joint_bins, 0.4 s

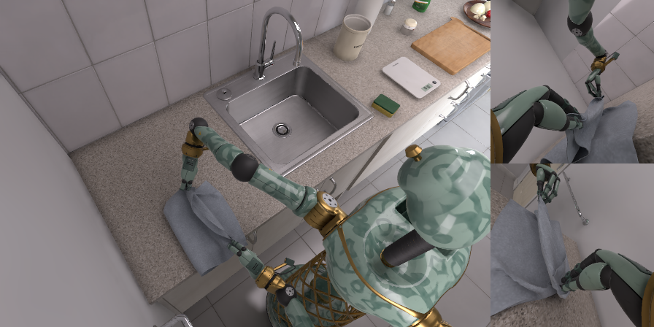R joints 123 51 -74 49 -95 102 41, 301 -520 986, 24 -3 -97, 71 69 16, 0, tips 12 35 106, 19 42 106, 3 41 106. L joints 63 -9 81 87 -42 26 -60, 285 -285 966, 7 -82 -56, -34 51 -79, 0, tips 12 -34 106, 17 -43 106, 3 -42 106. Torso joints 685. Camera 453 -81 1867, -35 -39 -85, -80 60 5

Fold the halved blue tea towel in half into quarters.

128 128 128 128 128 128 128 1 128 128 128 128 128 128 128 128 128 128 128 128 128 128 128 128 0 128 128 128 128 128 128 128 128 128 128
